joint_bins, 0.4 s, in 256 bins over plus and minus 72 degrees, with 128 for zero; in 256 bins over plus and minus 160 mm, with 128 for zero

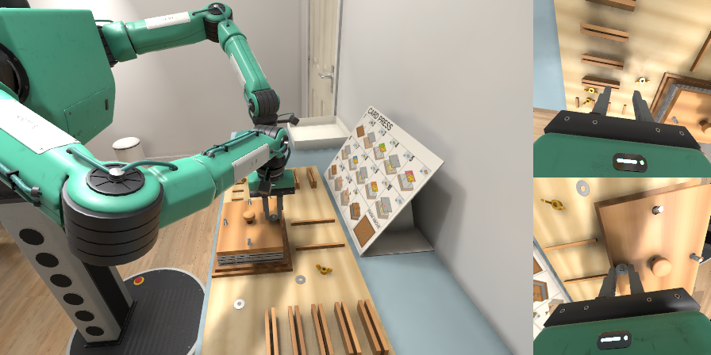R joints 68 34 -87 94 71 -82 -30, 588 -148 899, 0 0 -100, -100 0 0, 22. L joints 98 18 -127 91 -82 56 69, 590 82 923, 0 1 -100, 0 -100 -1, 40. Torso joints 739. Base. Camera 575 -731 1360, 0 86 -51, 100 -5 -7

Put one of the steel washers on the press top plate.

127 128 128 127 128 129 127 49 126 139 132 132 122 131 124 94 129 128 128 128
